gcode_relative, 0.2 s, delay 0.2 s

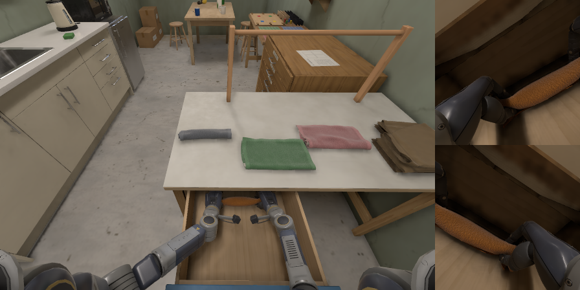R 475 -196 603, 32 16 -93, 95 1 33, 7, tips 16 29 125, 20 52 126, 4 50 127, -13 47 121, -28 86 110. L 474 -13 603, 32 -15 -93, -94 0 -33, 5, tips 17 -32 125, 24 -53 127, 7 -51 128, -13 -48 122, -28 -49 109. Base. Head 0 48. Camera 111 0 1415, 67 0 -74, 0 -100 0

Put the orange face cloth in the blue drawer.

T1 G91 G1 X0.6 Y-0.6 Z1.5 A-0.5 B0.9 C0.0 S57.7
T1 M100 (thumb) -0.8 -22.6 0.7
T1 M100 (index) -0.9 21.4 -0.5
T1 M100 (middle) 0.6 14.9 -2.0
T1 M100 (ring) -0.7 18.8 -1.9
T2 G91 G1 X0.0 Y0.6 Z1.0 A-0.1 B1.0 C0.0 S56.8
T2 M100 (thumb) -0.3 24.2 -0.2
T2 M100 (index) -0.8 -23.0 -2.5
T2 M100 (middle) 0.3 -18.7 -2.1
T2 M100 (ring) 0.7 -14.1 -1.9
T2 M100 (little) 2.6 -15.9 -2.6
